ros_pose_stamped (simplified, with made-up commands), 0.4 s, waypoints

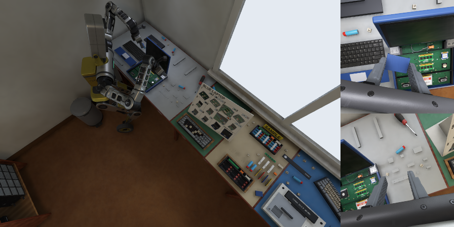R 489 -169 313, 43 19 -88, 41 -91 0, 44. L 343 235 230, 20 5 -98, 22 -98 0, 46. Base. Camera 446 -934 1268, 4 41 -91, 99 -15 -2
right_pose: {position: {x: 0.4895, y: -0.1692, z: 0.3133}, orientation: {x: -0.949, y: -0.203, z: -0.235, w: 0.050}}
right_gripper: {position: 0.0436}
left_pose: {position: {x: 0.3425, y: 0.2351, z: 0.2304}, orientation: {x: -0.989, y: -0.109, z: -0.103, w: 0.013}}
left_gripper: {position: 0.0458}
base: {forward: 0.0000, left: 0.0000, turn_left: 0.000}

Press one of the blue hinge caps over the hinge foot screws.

right_pose: {position: {x: 0.4896, y: -0.1690, z: 0.3133}, orientation: {x: -0.949, y: -0.203, z: -0.235, w: 0.050}}
left_pose: {position: {x: 0.3419, y: 0.2363, z: 0.1015}, orientation: {x: -0.958, y: -0.266, z: -0.100, w: 0.027}}
left_gripper: {position: 0.0358}
